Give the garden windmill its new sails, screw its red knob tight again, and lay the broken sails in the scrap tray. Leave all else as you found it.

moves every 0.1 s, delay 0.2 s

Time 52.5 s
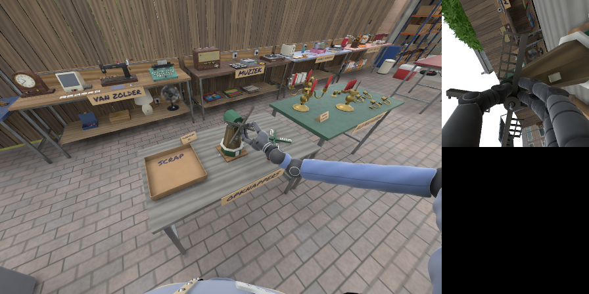C543 R535626431453500588462590480008t500484676i515514678m485515677e666591306

R509498480500500500500e511494486
R509498475497498500500
R506497472493496500500
R495496473488493499500
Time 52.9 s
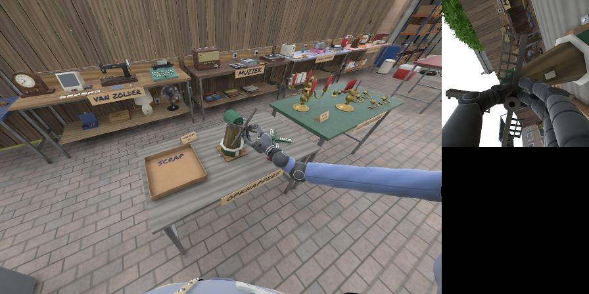C543 R538626423453501588462590479008t500484676i515514678m485515677e671588299

R483496476485491499500
R474497478484490498500
R468498480484490496500e499474510
R463499481484490495500e493473520
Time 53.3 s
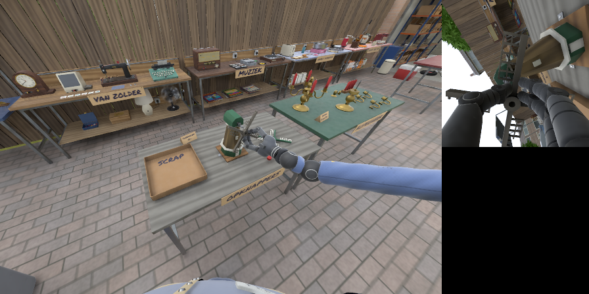C543 R536626413446514583465586463008t500484676i515514678m485515677e676581295

R459500483484491495500e487473529
R455502485485491494500e479476537
R452503487485492492500e471476545
R450506489485493491500e465473551
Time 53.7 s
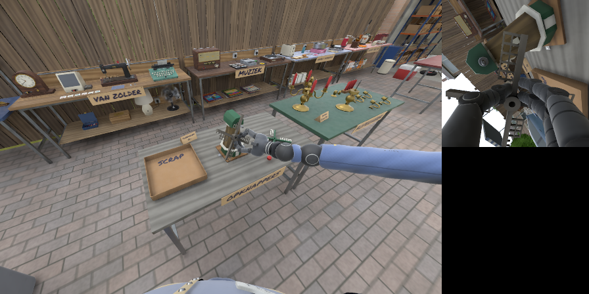C543 R520627404437534569476576440008t500484676i515514678m485515677e673570303

R450507491486494490500
R450508493487495490500
R452510495487497489500
R453512496488498489500e443489549
